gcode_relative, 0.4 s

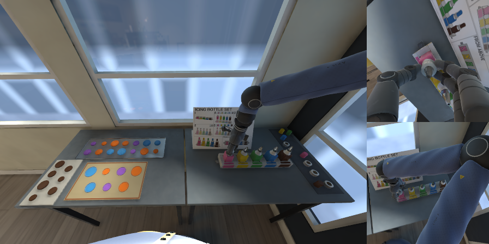R 618 -159 923, 0 0 -100, 93 -37 0, 26, tips 0 -25 176, 15 24 177, -15 23 178. Base. Camera 139 14 1527, 73 17 -66, 23 -97 0

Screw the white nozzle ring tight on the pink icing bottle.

G91 G1 X1.1 Y0.7 Z-1.0 A-0.1 B-0.4 C-40.0 S9.9
M100 (thumb) 0.0 5.9 -3.0
M100 (index) 0.0 -4.6 -1.8
M100 (middle) 0.0 -5.6 -1.9
